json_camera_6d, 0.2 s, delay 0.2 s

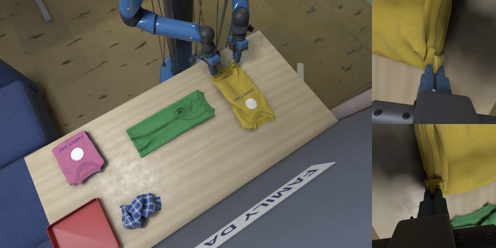R 143 -268 1070, 26 52 81, 48 66 -57, 5. L 268 -342 1092, 12 60 79, -49 -66 57, 7. Base. Camera 993, 0 -29 -96
{"right": {"position": [0.143, -0.268, 1.070], "rotation": [0.837, -0.541, 0.080, 0.482, 0.662, -0.574], "gripper": 0.005}, "left": {"position": [0.268, -0.342, 1.092], "rotation": [-0.866, 0.451, -0.215, -0.486, -0.661, 0.571], "gripper": 0.007}, "base": [0.000, 0.000, 0.000]}

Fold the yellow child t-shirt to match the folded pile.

{"right": {"position": [0.129, -0.286, 1.088], "rotation": [0.838, -0.541, 0.078, 0.484, 0.668, -0.565], "gripper": 0.000}, "left": {"position": [0.254, -0.359, 1.110], "rotation": [-0.866, 0.451, -0.218, -0.489, -0.667, 0.562], "gripper": 0.006}, "base": [0.000, 0.000, 0.000]}
